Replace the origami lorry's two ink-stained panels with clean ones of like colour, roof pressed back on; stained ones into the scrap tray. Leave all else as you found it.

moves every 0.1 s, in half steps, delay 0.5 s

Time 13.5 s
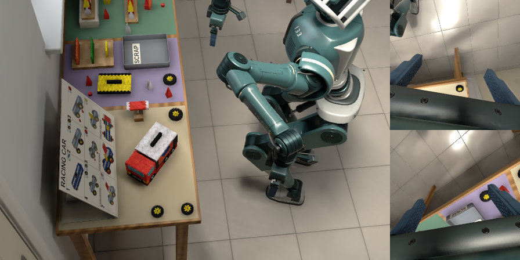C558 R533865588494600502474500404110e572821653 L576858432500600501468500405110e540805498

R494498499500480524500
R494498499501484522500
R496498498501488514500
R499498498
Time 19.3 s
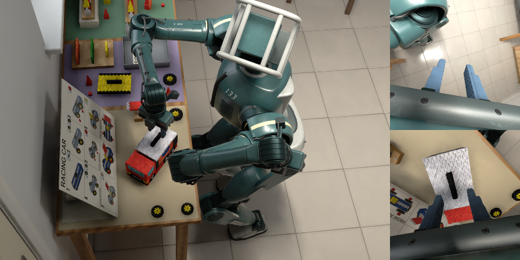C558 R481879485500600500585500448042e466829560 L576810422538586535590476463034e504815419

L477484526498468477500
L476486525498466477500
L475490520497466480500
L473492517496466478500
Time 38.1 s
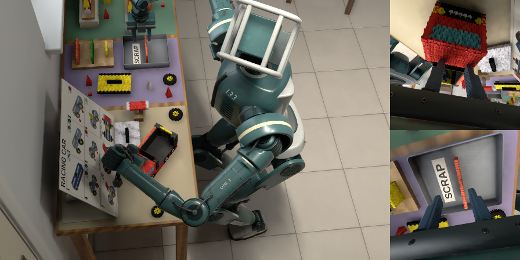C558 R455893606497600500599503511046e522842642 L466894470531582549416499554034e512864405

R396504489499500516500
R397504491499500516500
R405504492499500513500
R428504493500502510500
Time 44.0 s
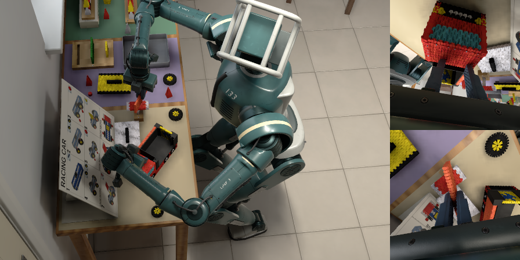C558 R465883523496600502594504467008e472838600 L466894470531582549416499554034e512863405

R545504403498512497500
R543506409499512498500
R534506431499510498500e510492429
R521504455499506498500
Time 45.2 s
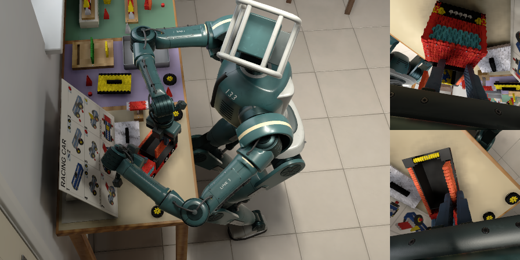C558 R487884479500600501585500448008e466836551 L466894470531582549416499554034e512864405

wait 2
R500510500498500501500
R500518500
R500524500
R499526498
R499530498
R500534500
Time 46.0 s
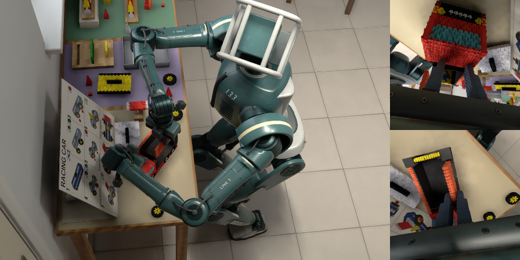C558 R487885479500600500585500448008e466836552 L466894470531582549416499554034e512864405

R500544500
R500550500
R500546500
R499536498
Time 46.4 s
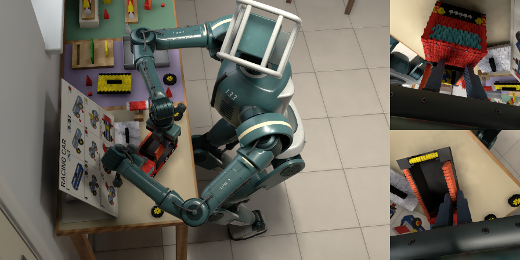C558 R487890479500600500585500448008e466839552 L466894470531582549416499554034e512864405

R497526500
R500520500
R500512500
R500512500
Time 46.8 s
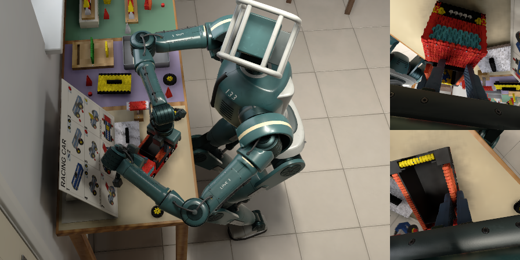C558 R487898479500600500585500448008e466842552 L466894470531582549416499554034e512864405

hold
hold
R500506500
R500502500500502500513
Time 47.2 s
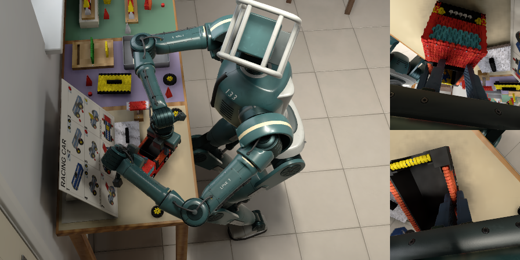C558 R487902479500600500585500448008e466845552 L466894470530582549416499554034e512864405

R500500500
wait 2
R497496500
R497484500
R498468501500498500513
R500450503500494500500
R499440506500486500500
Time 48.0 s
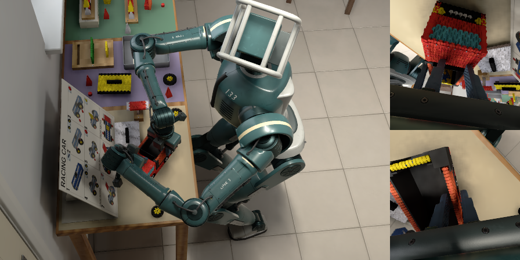C558 R487902479499600500585500447021e466845552 L466894470531582549416499554034e512864405

R500454510502476499500
R501476514502468499500e498482514
R499492516500462500500
R499498516500460500500
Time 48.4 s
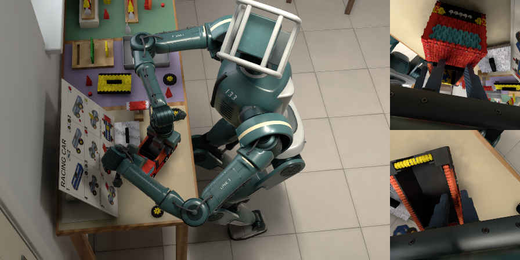C558 R487897479499600500586500448030e466842552 L466894470531582549416499554034e512864405

R500502517500462500500
R500502517500462500500
R500500517500462500500
R501500514502462499500
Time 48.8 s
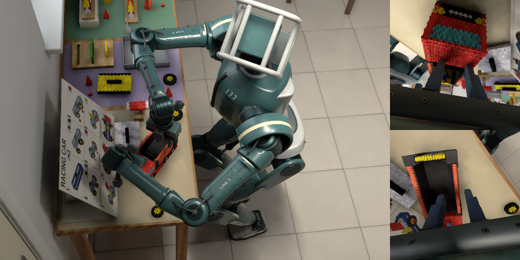C558 R487889481500600500592500462034e466839554 L466894470531582549416499554034e512863405

R499502516502464499500
R499502516500462500500
R500502517500462500500
R500500517500462500500
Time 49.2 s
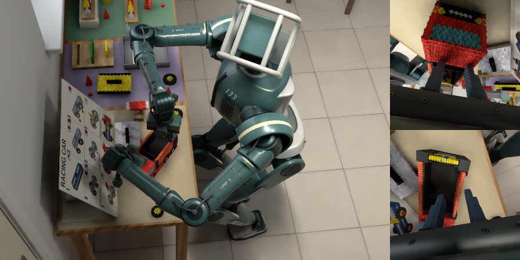C558 R487889485500600499599500489034e465839557 L466894470531582549416499554034e512863405

R500500517500462500500
R499502516500462500500
R499502516500462500500
R500502517500462500500
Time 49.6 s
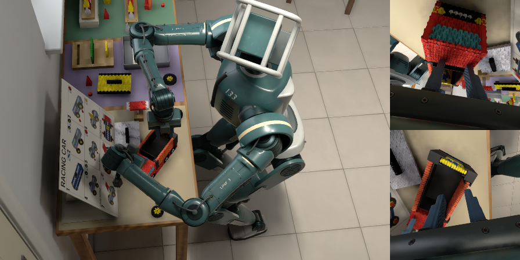C558 R487889489500600500598500521034e465840561 L466894470531582549416499554034e512863405

R500500517500462500500e501494514
R499500516500462500500
R499500516500462500500
R499502516500464500500
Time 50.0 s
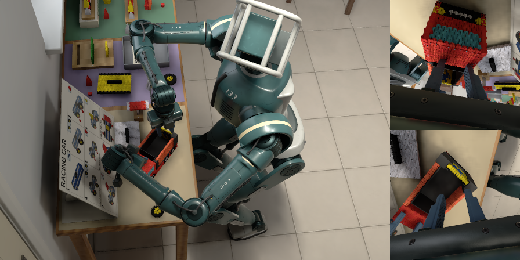C558 R487889492500600500590500544034e464840564 L466894470531582549416499554034e512863405

R499502516500466500500
R499502513502470499500
R500500507502482499500
R500500503500494500500
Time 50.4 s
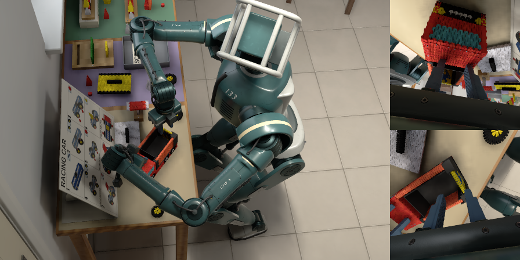C558 R488889495500600500574500567034e464840568 L466894470531582549416499554034e512863405

hold
hold
R499516498
R499532498
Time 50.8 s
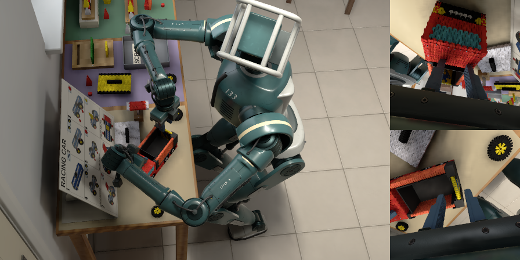C558 R488889499500600500555500584034e464841571 L466894470531582549416499554034e512863405

R499548498
R500552500500500500473
R500544500
R500530500
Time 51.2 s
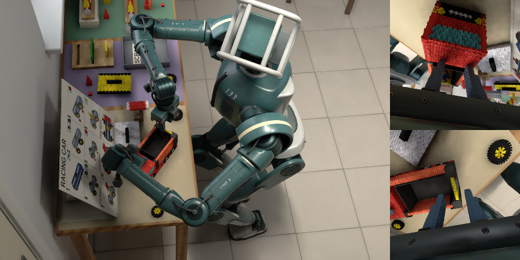C558 R488889499500600500552500585034e464841571 L466894470531582549416499554034e512863405

R499516498
hold
hold
R498500501
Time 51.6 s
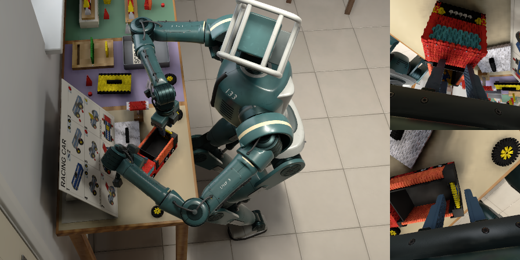C558 R488898499500600500552500585033e465846571 L466894470531582549416499554034e512863405

hold
hold
hold
R499492498500500500497
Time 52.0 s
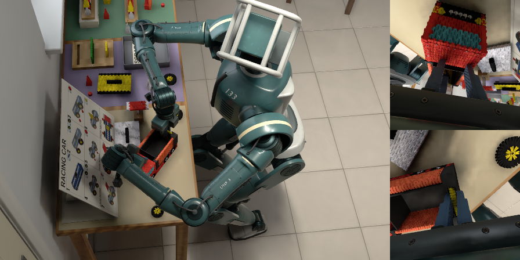C558 R488902499500600500553500585008e465848571 L466894470531582549416499554034e512863405

R499482498
R499468498
R500456500
R500444500
R500434500
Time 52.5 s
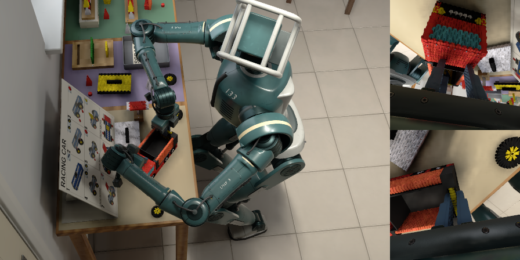C558 R488901499500600500553500585008e465848571 L466894470531582549416499554034e512863405

R499430498e500458497
R497432502e503454500
R496444522502506499500e504464519
R493460548502512499500
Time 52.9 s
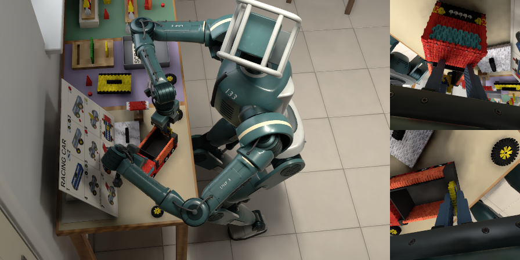C558 R488894499500600500552500585008e464845571 L466894470531582549416499554034e512863405

R490482574500518500500
R488500595500522500500
R487510604500524500500
R486510607502526499500
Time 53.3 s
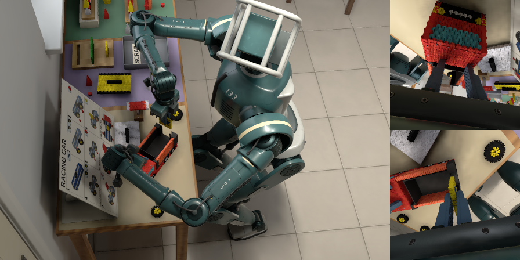C558 R488879500500600500553500585008e465836571 L466894470531582549416499554034e512863405

R486510607502526499500
R486508607500524500500
R486510607500524500500
R486510607502526499500e585504604
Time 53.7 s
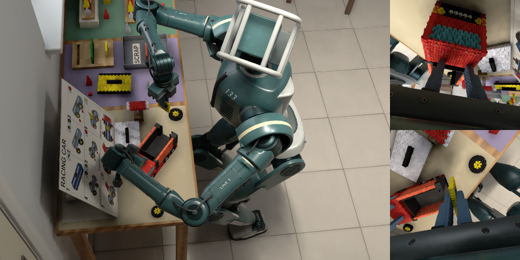C558 R485876516500600500564501577008e467835586 L466894470531582549416499554034e512863405

R487508604502526499500
R488508605502526499500
R486508607503524500500
R486508607503524500500
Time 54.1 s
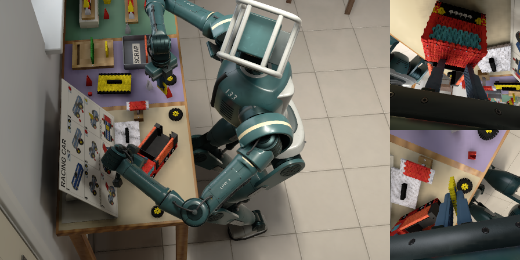C558 R483878539500600499577501564008e477838610 L466894470531582549416499554034e512863405

R485508605500526500500
R485510605500526500500
R486512607501526502500
R487516604503524500500
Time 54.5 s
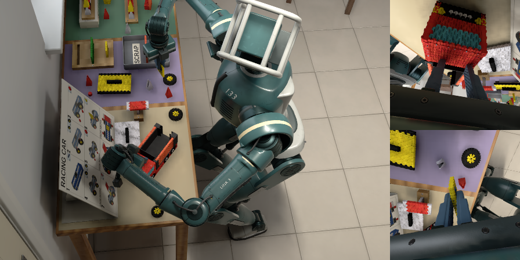C558 R480880561500600499588500548008e497840631 L466894470531582549416499554034e512863405

R487526598502524499500
R487532591502522499500e561502510
R492528570501516502500
R493518545501510502500
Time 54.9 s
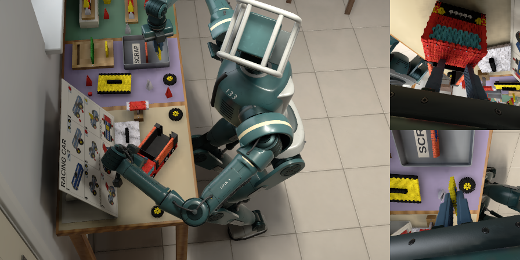C558 R477882584500600499595500531008e520841642 L466894470531582549416499554034e512863405

R497508520
hold
hold
R499502498
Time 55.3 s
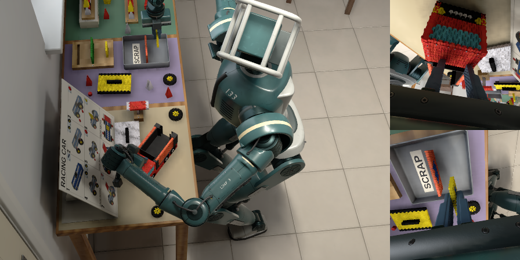C558 R474888605500600500599500514008e538841645 L466894470531582549416499554034e512864405

hold
R499512498
R499526498
R498546501499502498500
R498560501
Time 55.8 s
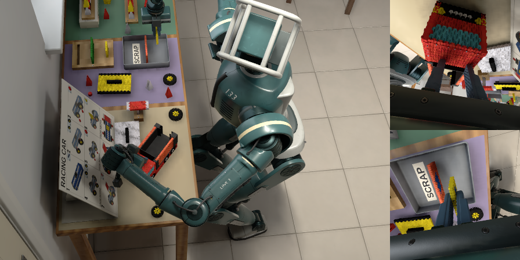C558 R474889608500600500599500512008e540840645 L466894470531582549416499554034e512863405

R498564501
R499560498
R499546498
R499530498
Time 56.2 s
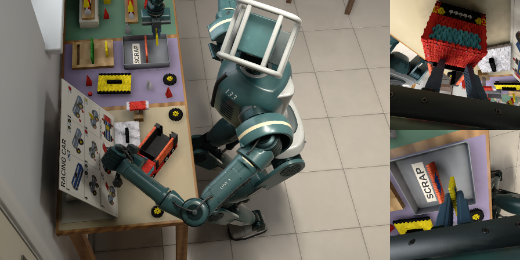C558 R474893608500600500599500512008e540840645 L466894470531582549416499554034e512863405

R500520500
R500516500500500500514
R500510500
hold
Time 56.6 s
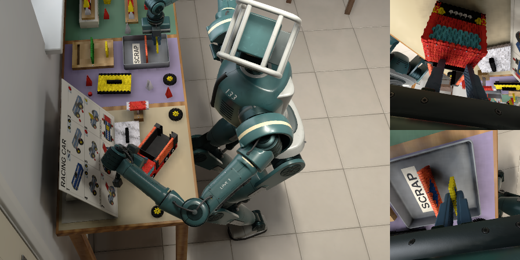C558 R474904608501600499599500511008e539840645 L466894470531582549416499554034e512863405

hold
hold
hold
hold
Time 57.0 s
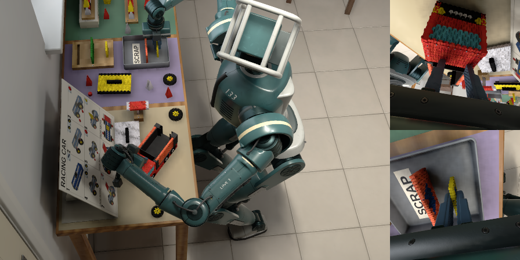C558 R474909608500600499599500511009e538839645 L466894470531582549416499554034e512863405

hold
hold
R497482500
R497462500500500500512
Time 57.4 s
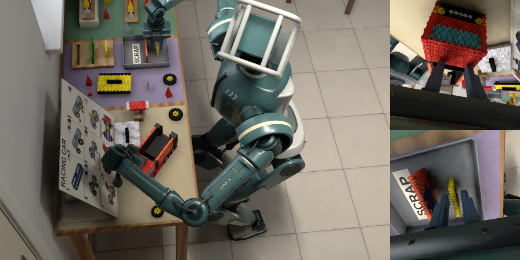C558 R474910608500600499599500511022e538839645 L466894470531582549416499554034e512863405

R492436499
R480420497
R446434494
R414462494
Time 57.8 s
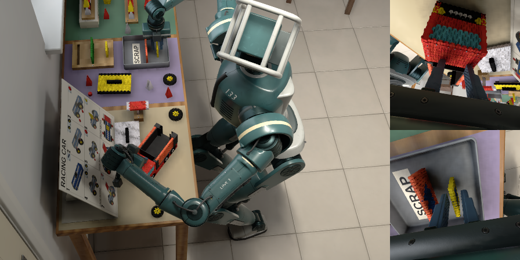C558 R474910608500600499599500511022e538839645 L466894470531582549416499554034e512863405

R391484493
R385494492
R387500491e399506467 Le501504502
R387504491
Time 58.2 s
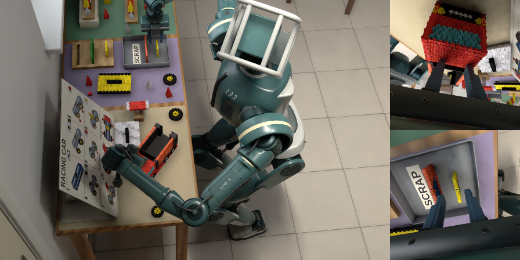C558 R471895607500600499599500511034e535840645 L466894470530582549416499554034e512863405

R386508494
R395516492
R418516493
R446512497
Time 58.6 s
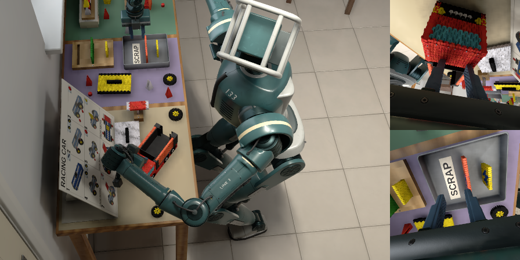C558 R452892606501600499599500511034e518843641 L466894470531582549416499554034e512863405

R473506500
hold
R498502501501500502500
hold
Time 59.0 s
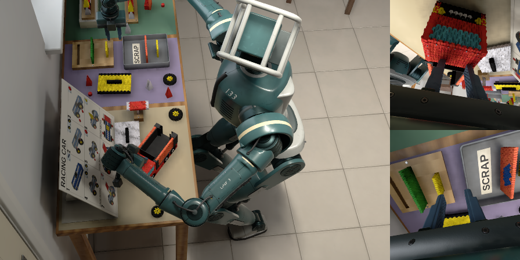C558 R429893604501600499599499511034e498843632 L466894470531582549416499554034e513864405

R500504500
R498512501
R498524501
R498538501
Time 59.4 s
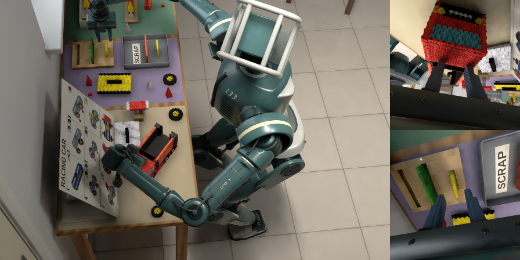C558 R422894603501600499599500511034e493844627 L466894470531582549416499554034e513864405

R500546500
R498548501
R498544501500500500473
R499536498
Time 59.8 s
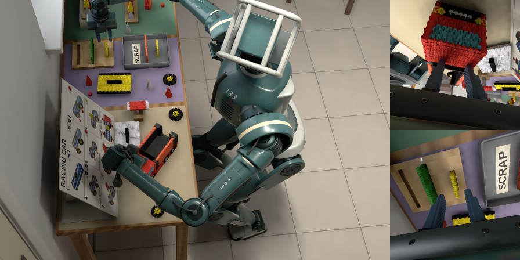C558 R422895604500600500599500511034e493844628 L466894470531582549416499554034e512864405

R499524498
R499512498
R500504500
hold
